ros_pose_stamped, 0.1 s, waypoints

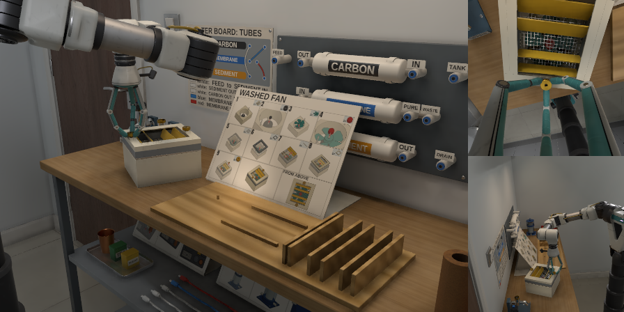R 474 -121 142, 0 1 -100, -91 -41 0, 20, tips 0 -16 199, 14 9 199, -14 9 199. Base. Camera -600 -951 513, 86 39 -32, 41 -91 -1
pose: {position: {x: 0.4738, y: -0.1213, z: 0.1423}, orientation: {x: -0.839, y: 0.544, z: 0.001, w: 0.002}}
gripper: {position: 0.0198}
thumb: {thumb_x: 0.0000, thumb_y: -0.0156, thumb_z: 0.1991}
index: {index_x: 0.0138, index_y: 0.0087, index_z: 0.1994}
middle: {middle_x: -0.0142, middle_y: 0.0092, middle_z: 0.1994}
base: {forward: 0.0000, left: 0.0000, turn_left: 0.000}

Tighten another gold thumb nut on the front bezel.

pose: {position: {x: 0.4736, y: -0.1209, z: 0.1424}, orientation: {x: -0.459, y: 0.889, z: 0.003, w: -0.001}}
gripper: {position: 0.0057}
thumb: {thumb_x: 0.0000, thumb_y: -0.0049, thumb_z: 0.1958}
index: {index_x: 0.0012, index_y: 0.0008, index_z: 0.1947}
middle: {middle_x: -0.0027, middle_y: 0.0012, middle_z: 0.1944}
base: {forward: 0.0001, left: 0.0006, turn_left: 0.000}
